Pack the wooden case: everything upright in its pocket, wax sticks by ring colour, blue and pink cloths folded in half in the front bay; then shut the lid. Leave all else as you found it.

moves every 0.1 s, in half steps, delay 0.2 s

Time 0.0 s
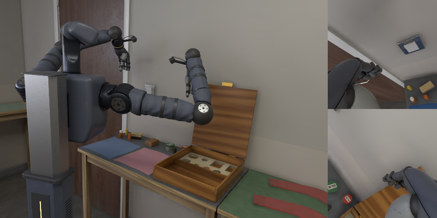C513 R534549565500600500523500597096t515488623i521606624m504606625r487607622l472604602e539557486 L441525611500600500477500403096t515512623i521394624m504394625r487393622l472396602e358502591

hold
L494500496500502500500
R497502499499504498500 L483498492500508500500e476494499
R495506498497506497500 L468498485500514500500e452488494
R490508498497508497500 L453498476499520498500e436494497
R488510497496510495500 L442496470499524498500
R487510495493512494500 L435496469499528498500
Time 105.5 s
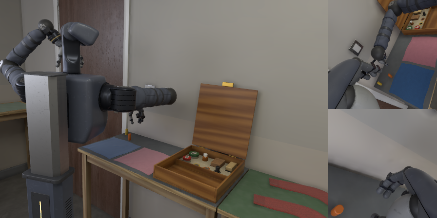C513 R455608624501600500583500556035t515522624i524572625m506572625r490540566l479540559e502555567 L372522577504600498403503474096t515512623i521394624m504394625r487393622l472396602e290529579

R478544514e474518511
R492544506e488518503
R498542501e496516500
R502540499e497518499
R502536499
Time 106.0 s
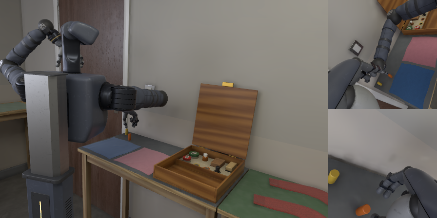C513 R449619628500600500582500557035t515522624i524572625m506572625r490540566l479540559e495560570 L373522577504600498403503474096t515512623i521394624m504394625r487393622l472396602e290529579

R500536500
R500530500
R499524498t500501500
R499520498i500499500m500499500
R500518500m501500500
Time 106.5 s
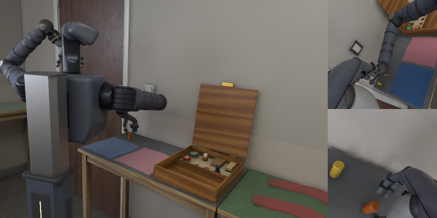C513 R449628628500600500582500557035t515522624i524572625m506572625r490540566l479540559e494565570 L373522577504600498403503474096t515512623i521394624m504394625r487393622l472396602e290529579

R500516500t501505500i499497500m500498500r500500499
R500514500t501500500i500499500m500499500r500501500
R500508500t500499500
Rr500500501
hold
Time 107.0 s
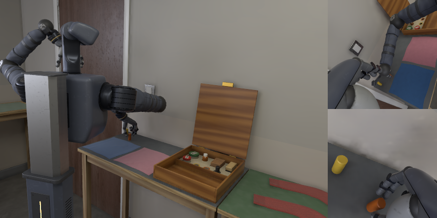C513 R449632628500600500582499557032t515524624i524570625m506571625r490541566l479540559e493567570 L373522577504600498403503474096t515512623i521394624m504394625r487393622l472396602e290529579

hold
Rt500505500i500495500m500495500
R502500499
Ri500495500m500495500
R500500500t500504500i500495500m500495500
Rt500504500i500495500m500495500
Ri500495500m500495500
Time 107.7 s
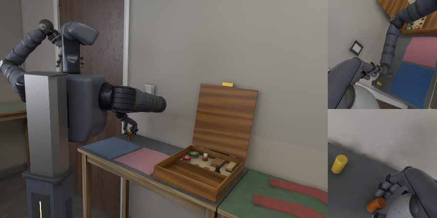C513 R449632628500600500582499557023t515528624i524565625m506565625r490540566l479540559e493567570 L373522577504600498403503474096t515512623i521394624m504394625r487393622l472396602e290529579

Rt500504500i500495500m500495500
Rt500499500i500494500m500495500
Rt500501500i499499500m500499500
Rt500507498i499498499m500499499r500500498l500500499
Rt501513496i499497498m500498498r500500497l500500497
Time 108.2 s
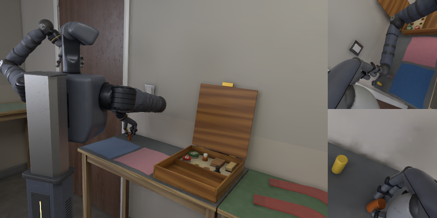C513 R449632628500600500582499557015t515529625i524559626m506559626r490540566l479540559e493567570 L373522577504600498403503474096t515512623i521394624m504394625r487393622l472396602e290529579

Rt501513497i499495498m500496498
Ri499493498m500494498r500500497
Rr500500497l501501498
Rl501501498
Rr500500497l500501498
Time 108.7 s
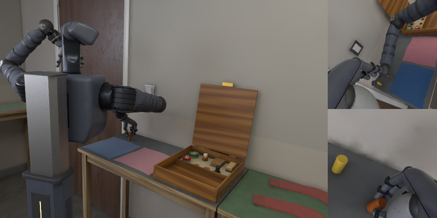C513 R449632628500600500582499557013t515532624i524559626m507560625r490540563l479540556e493567570 L372522577504600498403503474096t515512623i521394624m504394625r487393622l472396602e290529579

hold
Rr500500497l500500498
hold
R500494500r500501498l500501498
R499486498
R499478498
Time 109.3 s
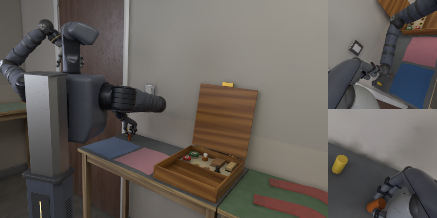C513 R449632628500600500582499557013t515532624i524559626m507559625r491540558l479541552e493567570 L373522577504600498403503474096t515512623i521394624m504394625r487393622l472396602e290529579

R499474498t502511497r499501499l500500499
R500470496
R503468492e509476501
R506462489r500501499
R510458483498500501500
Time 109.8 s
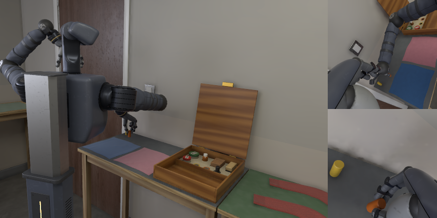C513 R449625627500600501582499557013t515532624i524559626m507559625r490542557l478542551e495563570 L372522577504600498403503474096t515512623i521394624m504394625r487393622l472396602e290529579

R514454477
R520454470500498500500
R534462462500496500500
R549474451500496500500
R559486445499494498500e567486452
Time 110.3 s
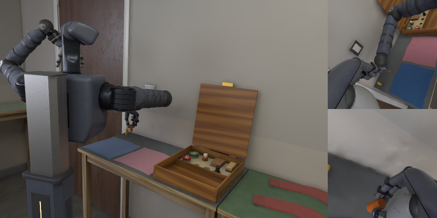C513 R454613620500600500581500558013t515532624i524559626m507559625r490542556l478542551e504557566 L372522577504600498403503474096t515512623i521394624m504394625r487393622l472396602e290529579

R565492442499492498500e568484445
R566496440497492499500e570490435
R566496440497492499500e566492431
R566496441500492500500e563488423
R568496441500492500500
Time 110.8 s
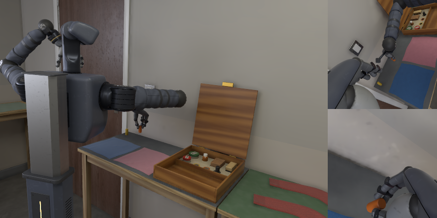C513 R471610604501600500577499563013t515532624i524559626m507559625r490542556l478542551e522554549 L373522577504600498403503474096t515512623i521394624m504394625r487393622l472396602e290529579

R567494439499492498500
R567496439499492498500
R566496440499492498500
R566496440499492498500
R566496441500492500500
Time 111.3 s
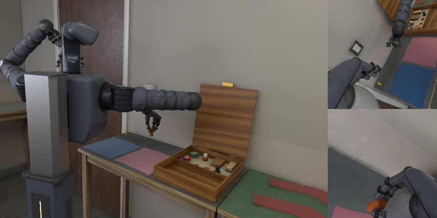C513 R490609587502600500572498569013t515532624i524559626m507559625r490542556l478542551e536552523 L373522577504600498403503474096t515512623i521394624m504394625r487393622l472396602e290529579

R566496441500492500500
R566496440499492498500
R566496441499494498500
R565496442500496500500
R565498444500496500500
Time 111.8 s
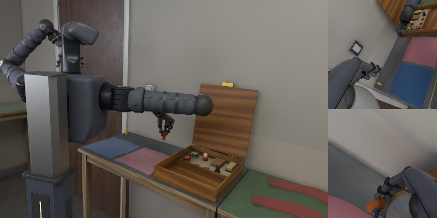C513 R508608570503600500567498575013t515532624i524559626m507559625r490542556l478542551e540550488 L373522577504600498403503474096t515512623i521394624m504394625r487393622l472396602e290529579

R564498445
R564500445500498500500e463494398
R562500447e460498406
R563500449e458496420
R562500447e456492427
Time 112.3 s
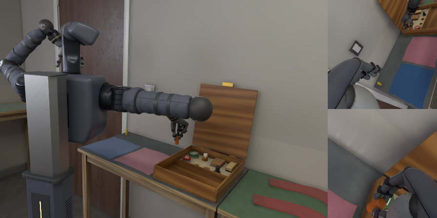C513 R526608555503600500565498576013t515532624i524559626m507559625r490542556l478542551e531547459 L373522577504600498403503474096t515512623i521394624m504394625r487393622l472396602e290529579

R562500447
R561498448
R561500448
R562500447
R563500449e469490468
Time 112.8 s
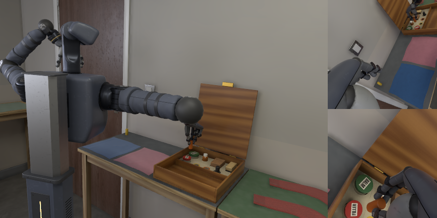C513 R542608540503600500565498576013t515532624i524559626m507559625r490542556l478542551e519544442 L373522577504600498403503474096t515512623i521394624m504394625r487393622l472396602e290529579

R560502451e474490474
R558506452e480490483
R545518462e486494488
R524530479e497504497
R508536492
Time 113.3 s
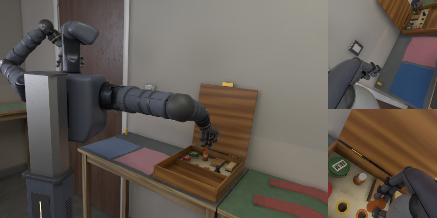C513 R558610527503600501565498576013t515532624i524559626m507559625r490542556l478542551e513541436 L373522577504600498403503474096t515512623i521394624m504394625r487393622l472396602e290529579

R502536499
R500532500
R498528501
R498524501
R500522500
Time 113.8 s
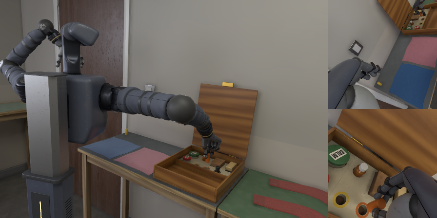C513 R559619526503600500565498576013t515532624i524559626m507559625r490542556l478542551e514543437 L373522577504600498403503474096t515512623i521394624m504394625r487393622l472396602e290529579

R500522500
R500520500
R500514500
R500506500
hold
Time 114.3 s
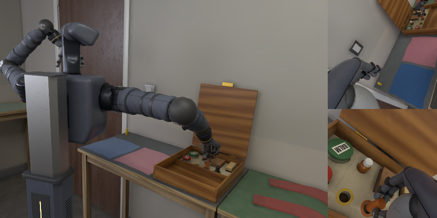C513 R559625526503600500565498576013t515532624i524559626m507559625r490542556l478542551e516545438 L373522577504600498403503474096t515512623i521394624m504394625r487393622l472396602e290529579

hold
R500504500
R500508500
R500510500
R500510500
R500508500
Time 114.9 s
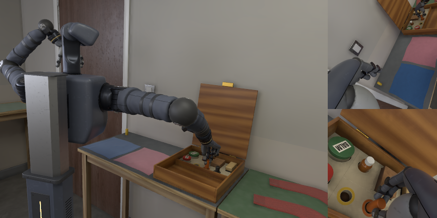C513 R559626526503600500565498576013t515532624i524559626m507559625r490542556l478542551e516545439 L373522577504600498403503474096t515512623i521394624m504394625r487393622l472396602e290529579

R500508500
R500510500
R500510500
R500508500
R500506500
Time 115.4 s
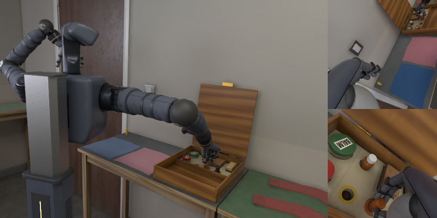C513 R559629526503600500565498576013t515532624i524559626m507559625r490542556l478542551e517546440 L373522577504600498403503474096t515512623i521394624m504394625r487393622l472396602e290529579

hold
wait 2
Rt501506499i499497499m499497499
Rt500501500i500499500m500499500
Rt500499500i500502500m500502500
Rt500497500i500503500m501503500
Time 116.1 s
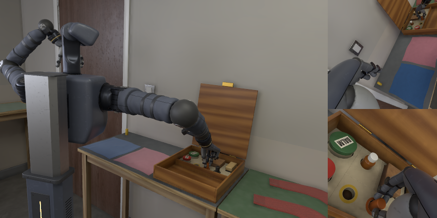C513 R559630526503600500565498576013t515531625i524559626m506559626r490542556l478542551e517547440 L373522577504600498403503474096t515512623i521394624m504394625r487393622l472396602e290529579

Rt500496500i500504500m500504500
Rt500496500i500506500m500506500r500499502l500499501
Rt500499500r500497503l501497503
Rr500499506l501498505
Ri499500500r500499504
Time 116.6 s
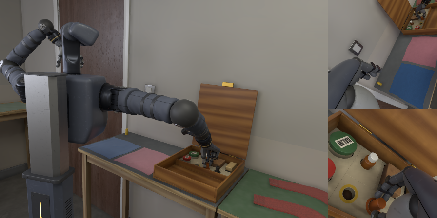C513 R559630526503600500565498576024t515526625i524565626m507565626r490541557l478541552e517547440 L373522577504600498403503474096t515512623i521394624m504394625r487393622l472396602e290529579

Rr500500503
Rm500499500r500500502l500500502
Rr500500502
Rr500500502l500500502
Rr500500502
Rr500500502l500500502
R500494500
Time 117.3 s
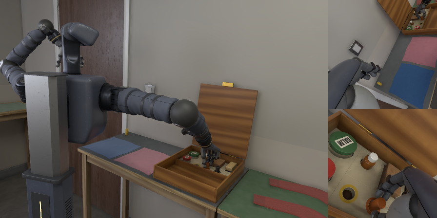C513 R559630526503600500565498576024t515527625i523566626m507566626r490540565l478539558e517547440 L373522577504600498403503474096t515512623i521394624m504394625r487393622l472396602e290529579

R500484500e496496495
R500472500e492492492
R500460500e490490491
R499456498e490484491
R498456501e490484491
R497456503
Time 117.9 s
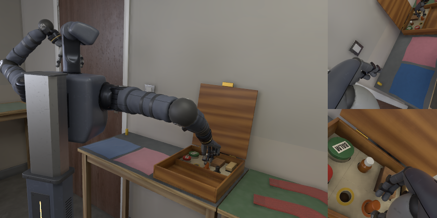C513 R559623526503600500565498576024t515527625i523566626m507566626r490540566l478539559e515544438 L373522577504600498403503474096t515512623i521394624m504394625r487393622l472396602e290529579

R492454508
R478458520500502500500i500501500m500501500
R458470539
R441482555501504502500t500499500
R433492563
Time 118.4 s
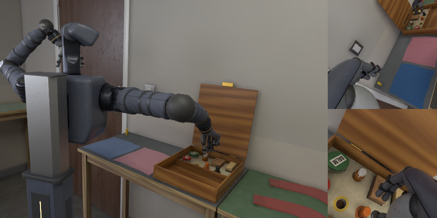C513 R556611529503600500565498576024t515527625i523566626m507566626r490540566l478539559e515542438 L373522577504600498403503474096t515512623i521394624m504394625r487393622l472396602e290529579

R430496566500504500500e543522545
R430498566500504500500e548520558
R430496566501504502500i500501500m500501500e551516570
R430498565499504503500e551514580
R430498565498504501500t500499500
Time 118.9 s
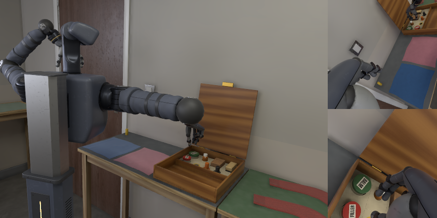C513 R537609547503600501568498573026t515526625i523567626m507567626r490540566l478539559e526546451 L373522577504600498403503474096t515512623i521394624m504394625r487393622l472396602e290529579

R430498565500504500500
R430498565501504502500m500501500
R428496565501504502500
R428496565500504500500i500501500
R430498566500504500500
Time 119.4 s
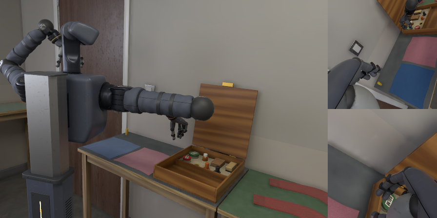C513 R518608565501600500571499570028t515525625i523568626m507568626r490540566l478539559e539549480 L373522577504600498403503474096t515512623i521394624m504394625r487393622l472396602e290529579

R430498566498504501500t500499500m500501500
R430496565499504503500e491498628
R430496565501504502500i500501500e479496624
R430496565500504500500e469498622
R430498565500504500500t500499500
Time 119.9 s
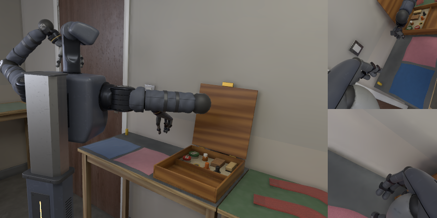C513 R499607584500600500574500567029t515525625i523569626m507569626r490540566l478539559e538549516 L373522577504600498403503474096t515512623i521394624m504394625r487393622l472396602e290529579

R432498566500504500500
R435500567501506502500m500501500
R436502569501506502500
R439502567500506500500t500499500i500501500e443504581
R441502566502506499500e442502573
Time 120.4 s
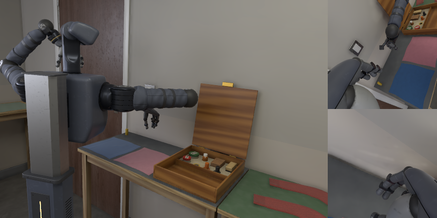C513 R480607602500600500577500563031t515524625i523570626m507570626r490540566l478539559e526551544 L373522577504600498403503474096t515512623i521394624m504394625r487393622l472396602e290529579

R444504567502506499500e436502569
R445506569500506500500e433506563
R447504570501506502500t500499500m500501500e431502557
R448506568503506501500
R448504568502506499500i500501500
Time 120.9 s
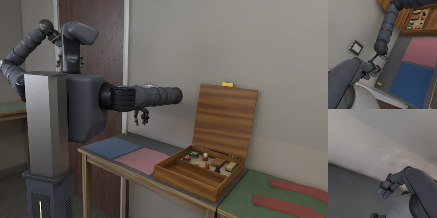C513 R464608621500600499581500559032t515523625i523571626m507571626r490540566l478539559e508552563 L372522577504600498403503474096t515512623i521394624m504394625r487393622l472396602e290529579

R446506568502506499500
R447506570502508499500t500499500
R449506569500508500500
R450510567501506502500
R454516561503506501500
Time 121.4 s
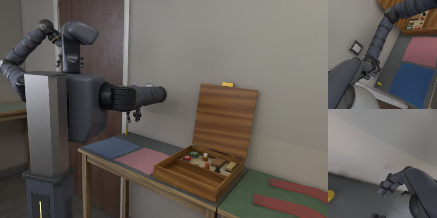C513 R450610641500600499585500553034t515522625i523572626m507571626r490540566l478539559e486554575 L373522577504600498403503474096t515512623i521394624m504394625r487393622l472396602e290529579

R465526545m500501500
R480538526502502499500
R493544514e471516504
R500542504
R500538500
